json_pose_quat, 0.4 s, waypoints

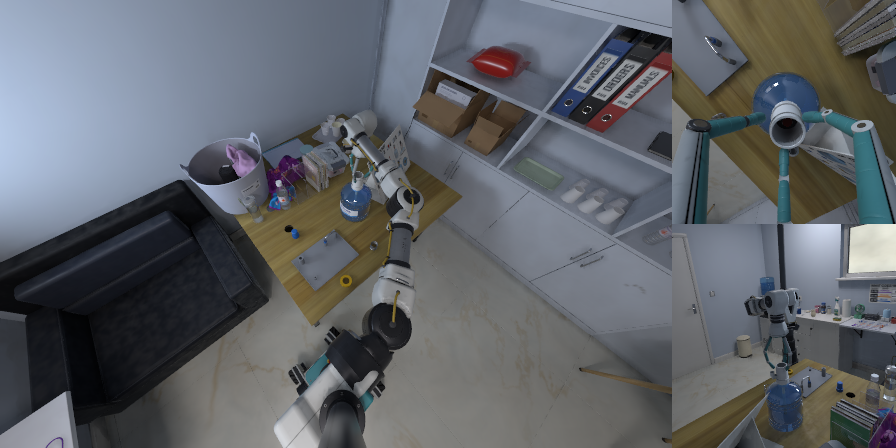R 565 -683 305, 0 1 -100, 36 -93 0, 59, tips 0 -36 199, 31 18 200, -31 18 200. Base. Head -43 57. Camera 56 -60 1121, 39 -36 -85, -68 -73 0
{"arm": {"position": [0.565, -0.683, 0.305], "rotation": [0.003, -0.983, -0.181, -0.002], "gripper": 0.059, "thumb": [0.000, -0.036, 0.199], "index": [0.031, 0.018, 0.200], "middle": [-0.031, 0.018, 0.200]}, "base": [0.000, 0.000, 0.000], "head": [-0.750, 1.001]}

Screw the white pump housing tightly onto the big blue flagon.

{"arm": {"position": [0.564, -0.684, 0.305], "rotation": [0.004, -0.864, -0.504, -0.001], "gripper": 0.046, "thumb": [0.000, -0.028, 0.199], "index": [0.023, 0.013, 0.199], "middle": [-0.024, 0.014, 0.200]}}
